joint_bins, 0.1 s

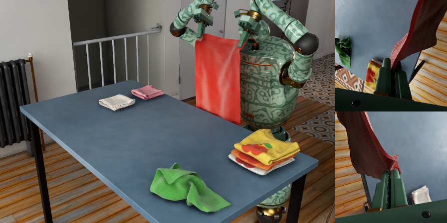R joints 145 38 -57 106 -120 135 115, 455 -134 1174, 48 30 -82, 86 0 50, 3. L joints 157 30 -70 102 -130 148 -72, 451 123 1171, 52 -1 -86, -86 1 -52, 3. Torso joints 120. Base. Camera 1760 1159 1553, -59 -70 -40, -76 64 0

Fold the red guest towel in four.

123 129 126 128 127 124 127 7 121 129 127 129 126 123 130 0 128 128 128 128
